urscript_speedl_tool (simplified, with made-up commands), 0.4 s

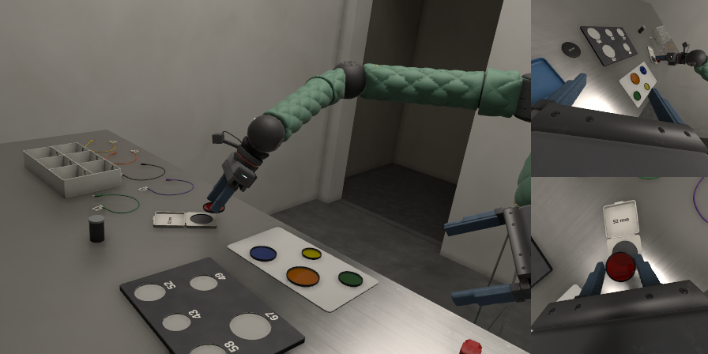R -82 481 1052, -53 84 -12, -21 0 98, 53. L 303 329 586, -79 50 36, 15 -41 90, 110. Camera 539, 3 36 93, 100 -9 0

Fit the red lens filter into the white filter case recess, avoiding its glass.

right: speedl(in_tool([-0.014, 0.027, 0.001, -0.01, 0.00, 0.02]), a=5)
right: rq_move(147)
left: speedl(in_tool([0.000, 0.000, 0.000, 0.00, 0.00, 0.00]), a=5)
left: rq_move(0)
